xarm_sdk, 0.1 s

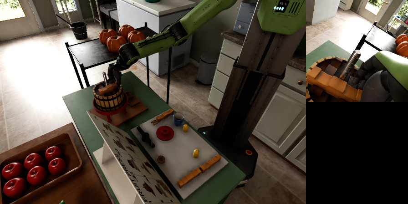R 458 -585 222, 11 -5 -99, -34 -94 1, 33, tips 14 23 124, 24 71 126, 7 70 125, -10 41 65. Base. Camera 973 -27 771, -61 -40 -68, -53 85 -2
arm.set_servo_cartesian([458.3, -585.4, 221.8, 179.4, -6.7, -19.6])
arm.set_gripper_position(290)
arm.move_thumb(14.5, 22.6, 124.4)
arm.move_index(23.5, 70.7, 125.5)
arm.move_middle(6.9, 70.0, 125.0)
arm.move_ring(-10.1, 40.7, 64.7)
base.move(0.0, 0.0, 0.0)

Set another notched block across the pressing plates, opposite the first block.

arm.set_servo_cartesian([452.8, -584.0, 242.9, 178.0, -6.5, -20.8])
arm.move_thumb(14.7, 22.6, 124.4)
arm.move_index(23.9, 70.6, 125.5)
arm.move_middle(6.9, 70.1, 125.0)
arm.move_ring(-10.1, 40.6, 65.0)
